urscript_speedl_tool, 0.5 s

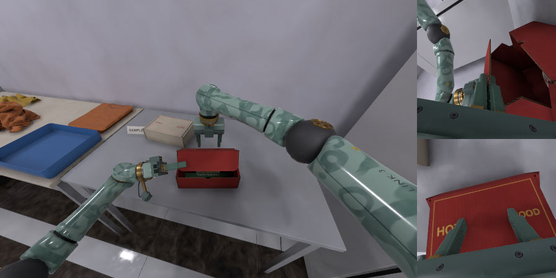R 3 391 432, 1 100 7, 100 -1 0, 70. L -89 391 321, 98 -11 14, 0 78 62, 2. Base. Head 0 40. Camera 546, 0 65 76, 100 0 0

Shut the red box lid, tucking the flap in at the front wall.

speedl(in_tool([-0.007, -0.010, 0.011, 0.00, 0.00, 0.00]), a=5) # right
rq_move(92) # right
speedl(in_tool([-0.009, -0.047, -0.011, -0.17, 0.00, -0.98]), a=5) # left
rq_move(203) # left
set_base([0.000, 0.000, 0.000])
set_head([0.00, 0.00])
